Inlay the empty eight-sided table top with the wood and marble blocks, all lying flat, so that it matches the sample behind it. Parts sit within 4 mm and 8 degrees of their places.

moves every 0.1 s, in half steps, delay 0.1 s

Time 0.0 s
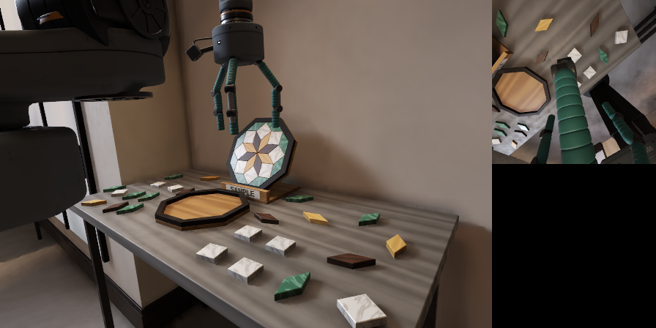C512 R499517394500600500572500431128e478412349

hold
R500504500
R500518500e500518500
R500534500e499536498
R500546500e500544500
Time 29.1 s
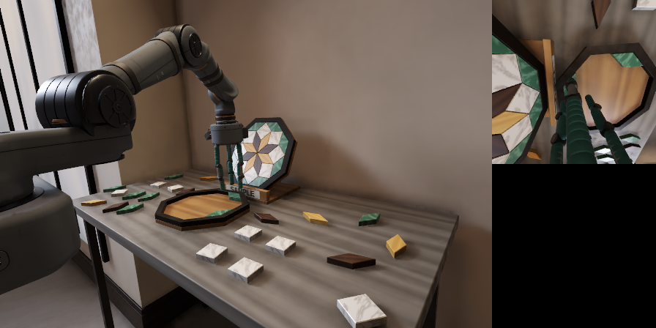C512 R485566468501600500502500400051e465469418

hold
R491494491500498500506
R481488480500494500500
R468488466500482500500
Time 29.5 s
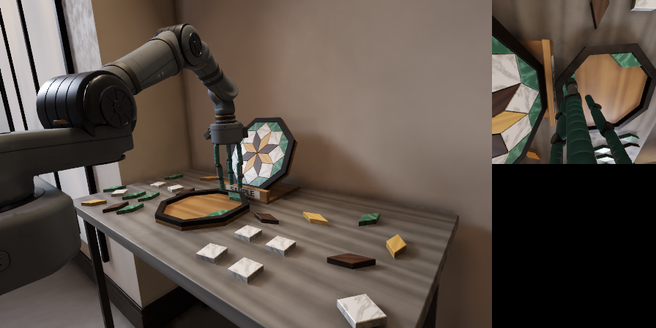C512 R484565467500600500503500400053e464466416

R457492456500472500500
R445496446498470501500
R442498439498470501500
R441500437498468501500
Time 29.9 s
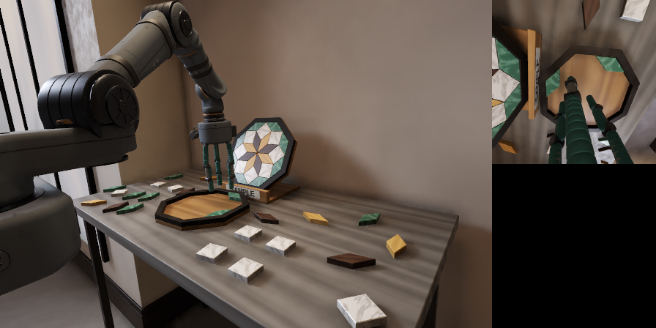C512 R474564457501600500523500403057e459455409

R441502437498468501500
R443506441498468501500
R448508447499468503500
R458512458499468503500
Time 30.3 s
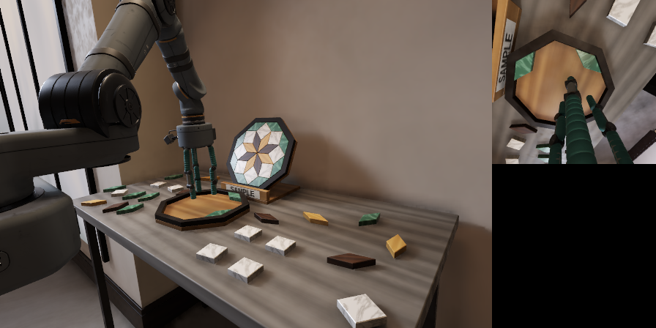C512 R461564444501600501546500411057e453448402

R472514469498472501500
R485514483498480501500
R493512495498488501500
R496508497498494501500
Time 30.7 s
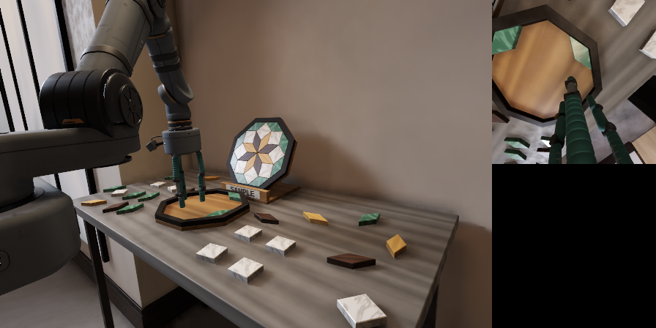C512 R456567438501600501562500421057e451447401

hold
hold
hold
hold
B500505500
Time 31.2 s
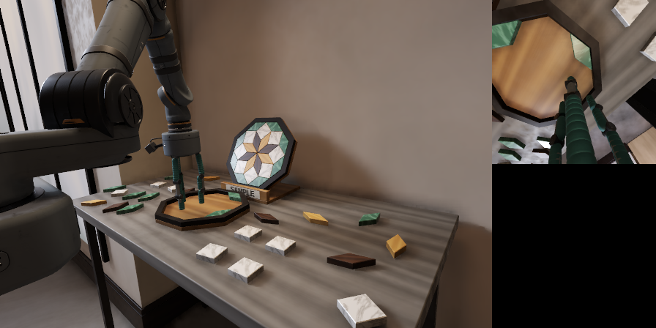C512 R455568438500600500563500423057e451448401

B500514500
B500525500
B500535500
B499544500
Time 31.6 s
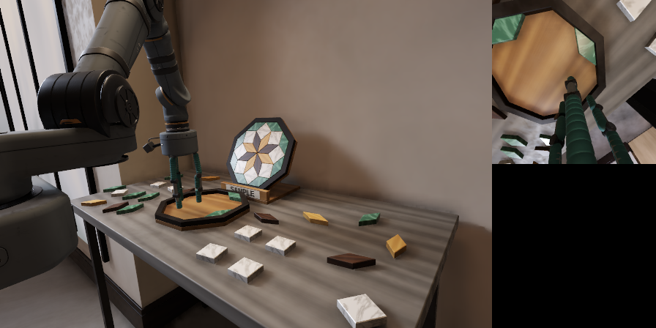C512 R450568443500600500563500422057e444448408

B499551500
B500557500
B499562500
B499565499
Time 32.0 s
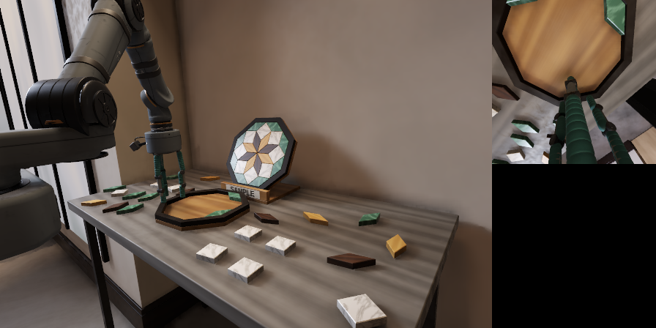C512 R433568459500600500563500422057e426448425

B499567499
B499567500
B500565500
B499562500
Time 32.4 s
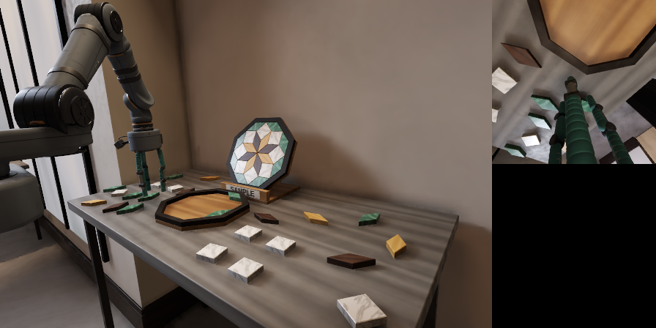C512 R412568479500600500563500422057e405448445

B499557500
B499551500
B499543500
B500535500
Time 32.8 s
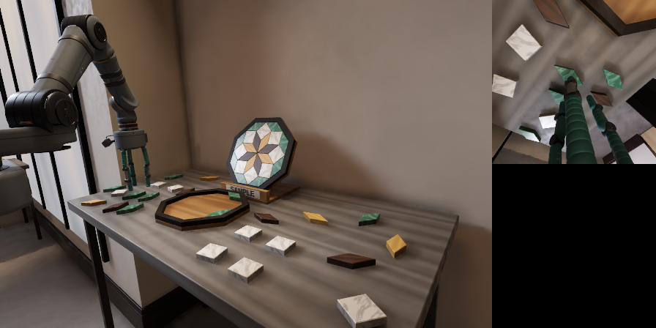C512 R394568496500600500563500422057e388448460

B500525500
B500515499
B500506500
hold
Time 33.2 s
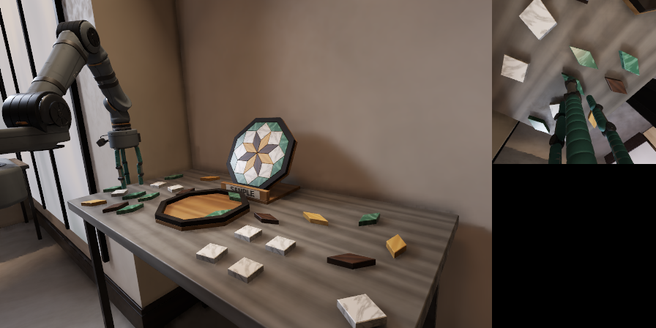C512 R387568502501600500563499422057e382448465

hold
hold
hold
hold
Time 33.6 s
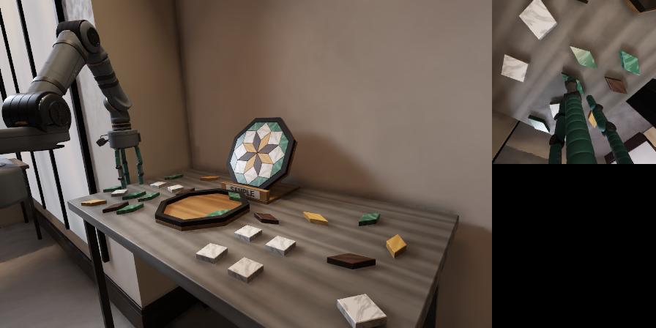C512 R387568502500600500563500422057e383448465

hold
hold
R507520497500498500500
R513540494
R511540495
